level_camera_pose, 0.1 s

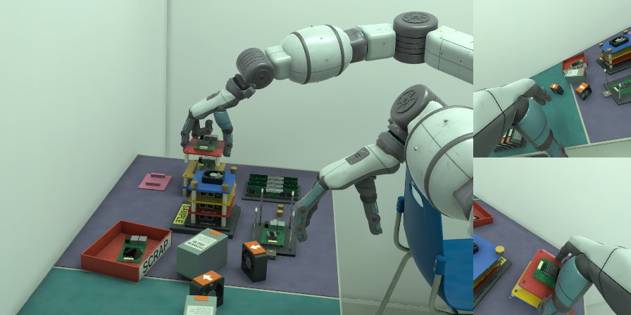R -51 576 1544, 0 100 0, -99 0 13, 61, tips 22 2 153, 22 111 155, 9 56 79. L 215 516 1007, 0 100 0, 99 0 15, 119, tips 22 14 152, 30 -130 154, 6 -130 154. Camera 695, 2 36 93, 100 -5 0
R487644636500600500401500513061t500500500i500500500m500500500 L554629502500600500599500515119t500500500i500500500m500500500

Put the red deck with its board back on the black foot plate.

R487640636500600500401500513046t501519501i501482500
